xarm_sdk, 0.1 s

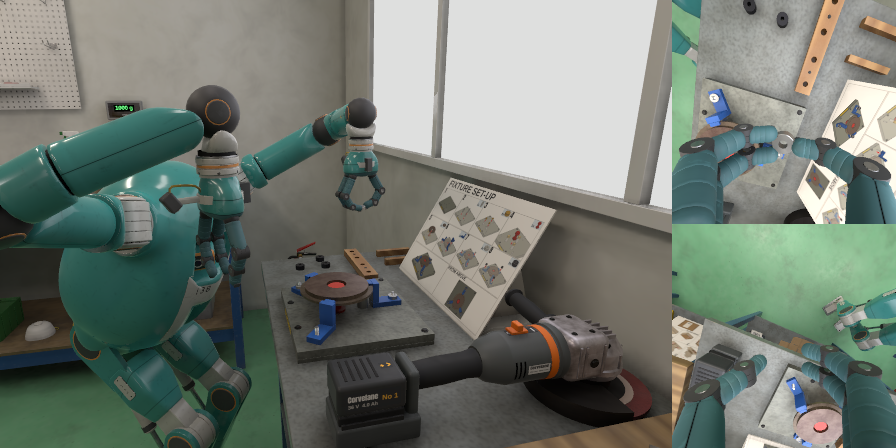R 405 -368 221, 0 -1 -100, -82 57 0, 37, tips 0 -28 145, 12 27 146, -12 27 146. L 514 103 214, 1 0 -100, 74 68 1, 13, tips 0 16 128, 12 -14 131, -12 -13 131. Base. Camera 730 -902 455, -26 93 -26, 96 27 -1
right.set_servo_cartesian([405.5, -367.5, 220.6, -179.8, -0.2, -124.9])
right.set_gripper_position(252)
right.move_thumb(0.0, -27.6, 145.3)
right.move_index(11.5, 26.9, 146.1)
right.move_middle(-11.5, 26.9, 146.3)
left.set_servo_cartesian([514.3, 103.1, 213.6, 179.7, 0.2, 132.6])
left.set_gripper_position(85)
left.move_thumb(0.0, 16.1, 128.4)
left.move_index(11.5, -14.4, 130.7)
left.move_middle(-11.5, -12.9, 130.7)
base.move(0.0, 0.0, 0.0)

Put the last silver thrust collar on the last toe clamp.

right.set_servo_cartesian([405.4, -367.8, 220.6, -179.8, -0.2, -124.9])
right.move_thumb(0.0, -27.0, 145.4)
right.move_index(11.5, 26.8, 145.9)
right.move_middle(-11.5, 26.2, 145.9)
left.set_servo_cartesian([495.4, 49.5, 213.6, 180.1, 0.4, 125.6])
left.set_gripper_position(0)
left.move_thumb(0.0, 10.4, 125.9)
left.move_index(11.5, -6.4, 126.7)
left.move_middle(-11.5, -6.4, 127.3)
base.move(0.1, -0.1, 0.0)
